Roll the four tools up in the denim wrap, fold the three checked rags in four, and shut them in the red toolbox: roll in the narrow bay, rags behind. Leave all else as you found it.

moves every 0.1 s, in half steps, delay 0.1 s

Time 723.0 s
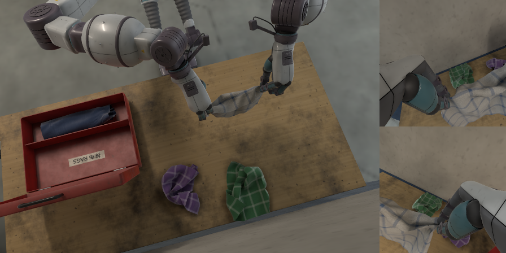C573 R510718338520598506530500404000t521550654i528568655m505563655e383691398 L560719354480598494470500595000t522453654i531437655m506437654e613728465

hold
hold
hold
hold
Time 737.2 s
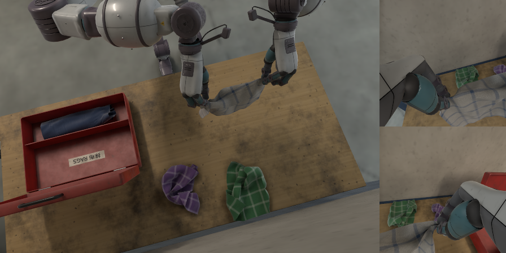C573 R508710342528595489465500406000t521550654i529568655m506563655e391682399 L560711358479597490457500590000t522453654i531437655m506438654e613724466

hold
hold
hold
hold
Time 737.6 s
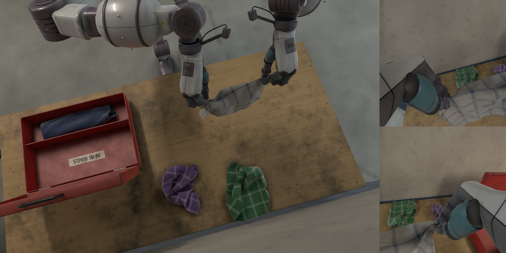C573 R508710342528595489465500406000t521550654i529568655m506563655e391682399 L560711358479597490457500590000t522453654i531437655m506438654e613724466

hold
hold
hold
hold
hold
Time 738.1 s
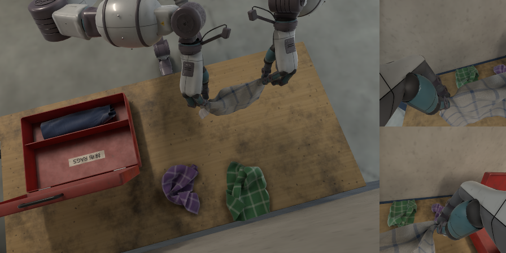C573 R508710342528595489465500406000t521550654i529568655m506563655e391682399 L560711358479597490457500590000t522453654i531437655m506438654e613724466

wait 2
R495502504 L494502505
R489504509500498500500 L488506511
R475508519500496500500 L475510519
R462512527502496501500 L463512525
R450518534502494501500e445508513 L450516534501500498500
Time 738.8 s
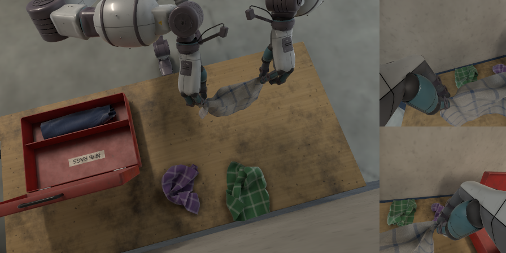C573 R506711344528595489466500406000t521550654i529568655m506563655e388683399 L558712360479597489457500590000t522453654i531437655m506438654e614725466

R447520539502494501500 L444520539
R444520539502494501500 L443522541
R444520539502494501500 L446522540503500499500e500500500
R446522540501492503500 L446520540e496498495
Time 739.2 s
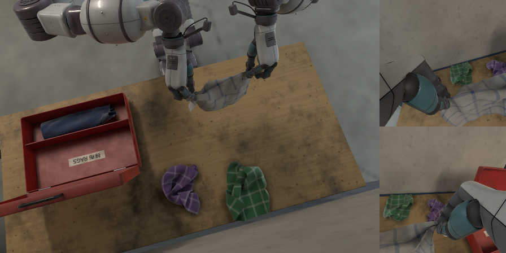C573 R495715351528595491470500405000t521550654i529568655m506563655e376686402 L547716367480597489457501590000t522453654i531437655m506438654e614727466

R446522540501492503500e443542509 L446520540e496502492
R444520539503494502500e444546510 L443520541e492504490
R443522536503494502500 L444520539501500498500e498484499
R445522537502494501500 L445524537e499472502
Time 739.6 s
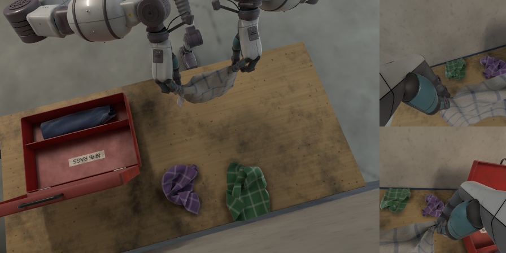C573 R483720360527596493475500403000t521550654i529568655m506563655e360694406 L534721376480597490457500590000t522453654i531437655m506438654e613727465

R447524539502494501500 L447524539e495480497
R448532532 L448532532503500499500e492502487
R451540525502498501500 L453540526e490510486
R464546517 L464546517
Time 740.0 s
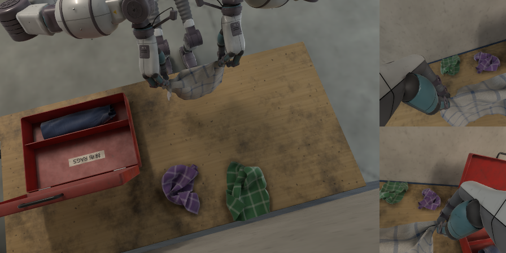C573 R473724367527596493478500402000t521550654i529568655m506563655e351698410 L525725383481598490457501590000t522453654i531437655m506438654e612724464

R480546511 L479546510
R506550502 L503550502
R526548494502500501500 L526550494
R542550488 L543550486
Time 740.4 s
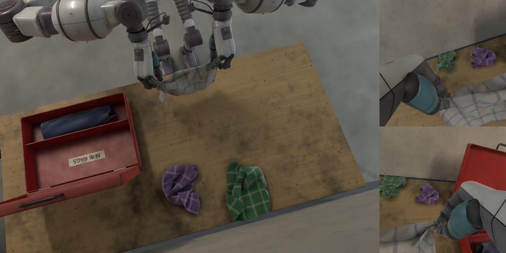C573 R468734369527596494478500402000t521550654i529568655m506563655e346703413 L520735385482598491457500590000t522453654i531437655m506438654e612729463

R549548482 L550550484
R551546479 L551546482
R551546479e545506470 L551544479
R550544476e547504471 L551544475e524522536
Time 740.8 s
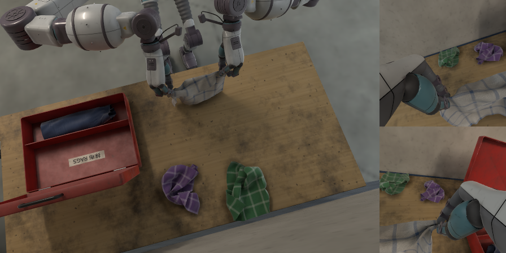C573 R478744366527596495478501402000t521550654i529568655m506563655e354706406 L529745382481598491457500590000t522453654i531437655m506438654e617736470

R551544472 L551542472
R552542470 L551540472e517530531
R551544472 L551544472e510540524
R549542471 L551544472
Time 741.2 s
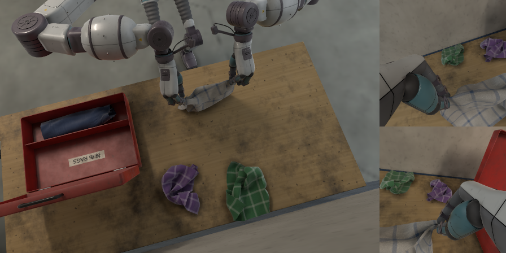C573 R488753361527596495478501402000t521550654i529568655m506563655e364707400 L540754377481598492457499590000t522453654i531437655m506438654e621741476

R551544472 L551544472
R549542471 L549540471
R549544471e546514479 L550542469
R549542471 L550542469
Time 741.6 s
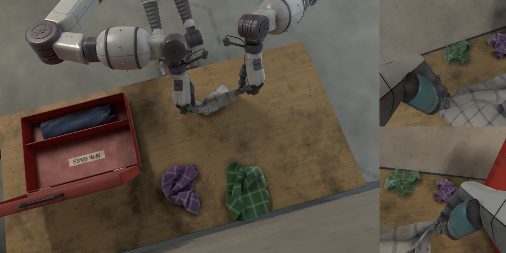C573 R499762355527596495479501402000t521550654i529568655m506563655e374711395 L550763371481598492457499590000t522453654i531437655m506438654e622747481

R550540469 L550542469
R547542467 L549542468
R548542465 L548540465
R548542465e550516484 L548540465e503510509
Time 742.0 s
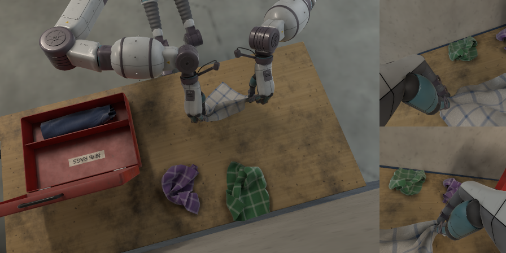C573 R509770349527596495478501402000t521550654i529568655m506563655e384715391 L560771365481598492457499590000t522453654i531437655m506438654e623751484

R547540464497500501500 L548540465
R545538466 L548540465
R547540467 L547540464
R547540464 L547540464
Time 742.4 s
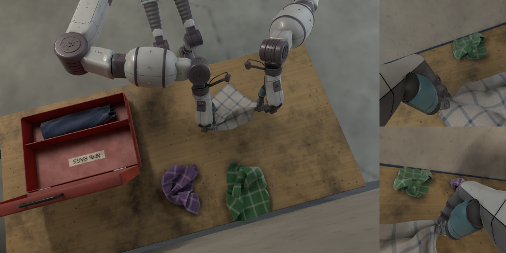C573 R519778342526596495479501402000t521550654i529568655m506563655e395718388 L570779358481598492457499590000t522453654i531437655m506438654e623753485

R547542464e550524491 L547540464
R546540461e553516493 L546538461
R544538460 L544538460
R541530462 L541532462
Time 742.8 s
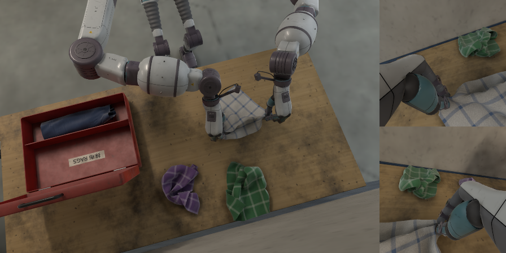C573 R528787334526596495478501402000t521550654i529568655m506563655e406723386 L580788350481598492457499590000t522453654i531437655m506438654e622756484

R533528467 L534530468
R524520475 L524518475
R514512483 L514512483
hold
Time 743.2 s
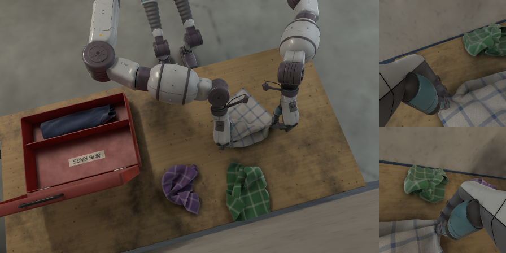C573 R536793327526596495478501402000t521550654i529568655m506563655e415727385 L587794343481598492457499590000t522453654i531437655m506438654e620758481

R501500498 L501500498
hold
hold
hold
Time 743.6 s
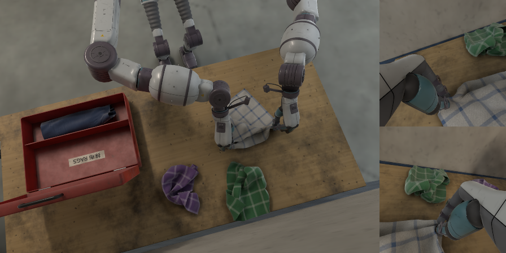C573 R536793326527596494478500402000t521550654i529568655m506563655e416728385 L588794342481598491457500590000t522453654i531437655m506438654e620759481

hold
R499500497 L501500498
R499502494 L501502496
R499504494 L499504494
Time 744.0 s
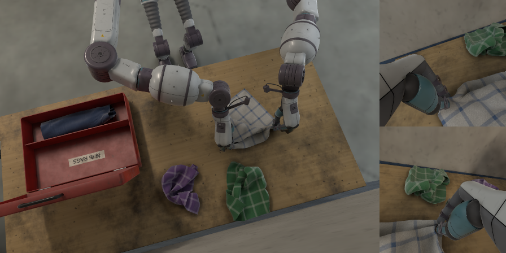C573 R536793326527596494478500402000t521550654i529568655m506563655e416728385 L588794342481598491457500590000t522453654i531437655m506438654e620759481

R499504497 L498504496
hold
R500500500
L500500500
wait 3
R496492502500498500500 L496490502
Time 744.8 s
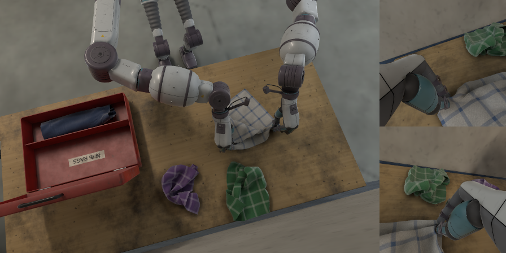C573 R536794325527596494478500402000t521550654i529568655m506563655e416728385 L588795342481598491457500590000t522453654i531437655m506438654e619759480

R492480504e490482500 L494478505e506486502
R486458510501494503500e480470501 L485458511e508478503
R480438515501492503500e472462502 L479440517e508472503
R472422520501490503500e462454505 L472424522
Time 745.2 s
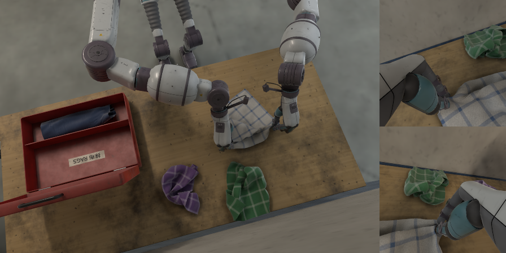C573 R535790326526596495480500402000t521550654i529568655m506563655e414725385 L586791343481598491457500590000t522453654i531437655m506438654e620757480

R470414523502488504500 L470414523
R467410523501488506500 L469412524
R469410520501488506500 L468410522500502500500
R470412516501488506500e466452511 L469412517
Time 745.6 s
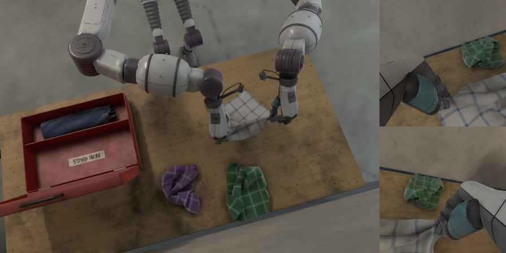C573 R529773331524597497488499401000t521550654i529568655m506563655e405716387 L581774347481598491456500590000t522453654i531437655m506438654e621750480

R472410510503488507500e471448514 L470410508503502499500
R473410496503488507500e479452512 L473410496502504497500
R474412485503488507500e488458511 L476410486503504495500
R477410474501490506500 L478410475505504493500
